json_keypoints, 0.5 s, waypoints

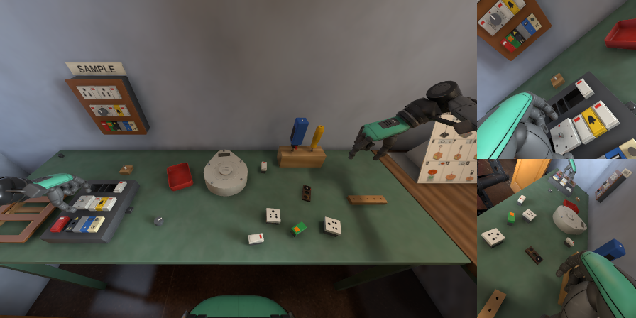R 522 -420 171, -2 -2 -100, 9 100 -2, 43, tips 15 7 125, 15 87 125, 7 44 74, -10 40 66, -22 39 59. L 417 521 79, 0 -2 -100, -100 0 0, 37, tips 15 -11 124, 15 -82 126, 6 -43 72, -10 -41 61, -21 -39 56. Base. Head 0 38. Camera 134 1 536, 72 0 -70, 0 -100 0
{"right": {"points": [524.5, -418.3, 291.3, 519.5, -451.9, 171.9, 524.9, -388.7, 170.7], "thumb": [14.8, 6.8, 124.7], "index": [15.2, 86.5, 125.4], "middle": [6.6, 43.9, 73.9], "ring": [-9.8, 39.9, 65.9], "little": [-21.5, 39.3, 59.4]}, "left": {"points": [416.4, 523.7, 198.9, 388.5, 520.9, 78.9, 445.2, 521.1, 79.1], "thumb": [15.2, -10.9, 124.4], "index": [15.0, -82.0, 125.6], "middle": [6.3, -43.3, 71.6], "ring": [-9.9, -41.0, 60.7], "little": [-21.4, -39.0, 55.6]}, "base": [0.0, 0.0, 0.000], "head": [0.001, 0.662]}

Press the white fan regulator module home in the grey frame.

{"right": {"points": [524.3, -418.8, 291.2, 519.4, -452.3, 171.8, 524.8, -389.2, 170.6], "thumb": [15.2, 6.7, 124.7], "index": [15.3, 86.6, 125.5], "middle": [6.6, 43.7, 73.4], "ring": [-9.9, 40.8, 65.3], "little": [-21.3, 39.3, 59.4]}, "left": {"points": [416.5, 523.1, 200.0, 395.3, 520.5, 79.9, 438.5, 520.8, 80.1], "thumb": [14.9, -22.2, 124.4], "index": [15.1, -70.9, 125.6], "middle": [6.3, -43.1, 74.0], "ring": [-9.8, -40.3, 66.0], "little": [-20.8, -39.2, 59.2]}, "base": [-0.1, -0.2, 0.000]}
